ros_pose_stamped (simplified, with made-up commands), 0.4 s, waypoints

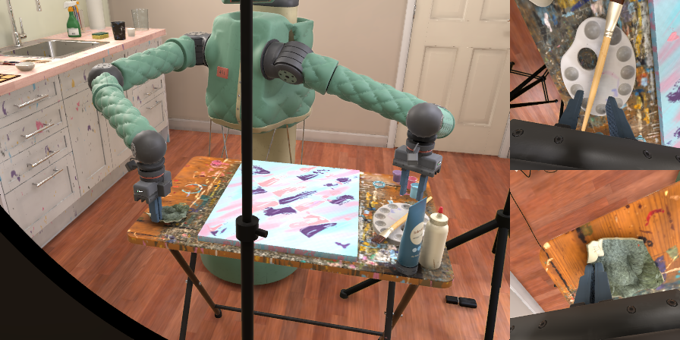R 843 266 22, 0 0 -100, -98 -20 0, 3. L 441 835 95, 0 0 -100, -14 -99 0, 36. Camera 1556 1085 667, -74 -51 -43, -57 82 0
right_pose: {position: {x: 0.8428, y: 0.2659, z: 0.0218}, orientation: {x: -0.775, y: 0.632, z: 0.001, w: 0.000}}
right_gripper: {position: 0.0027}
left_pose: {position: {x: 0.4414, y: 0.8354, z: 0.0952}, orientation: {x: 0.997, y: -0.072, z: 0.000, w: 0.000}}
left_gripper: {position: 0.0357}

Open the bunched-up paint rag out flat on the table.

right_pose: {position: {x: 0.8133, y: 0.2628, z: 0.0705}, orientation: {x: -0.784, y: 0.621, z: -0.004, w: 0.007}}
right_gripper: {position: 0.0000}
left_pose: {position: {x: 0.4409, y: 0.8352, z: 0.0958}, orientation: {x: 0.997, y: -0.072, z: 0.000, w: 0.000}}
